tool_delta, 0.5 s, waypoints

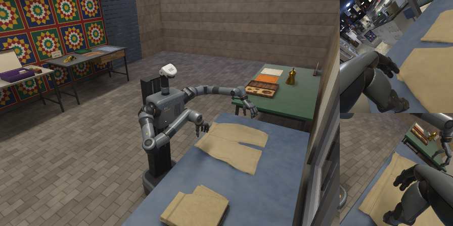R 184 938 1340, 1 100 0, 58 -1 82, 63, tips 17 7 124, 27 86 125, 6 86 124, -16 86 121. L 614 944 1572, 9 99 -15, -52 17 84, 62, tips 17 -7 124, 27 -86 125, 6 -86 125, -16 -86 121. Base. Camera 1071, -2 49 87, 100 5 0

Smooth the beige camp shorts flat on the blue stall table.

R500500500500500500499t500500500i500500500m500500500r500500499 L469451515493501491481t500490500i500509500m500510500r501511500 B500500500
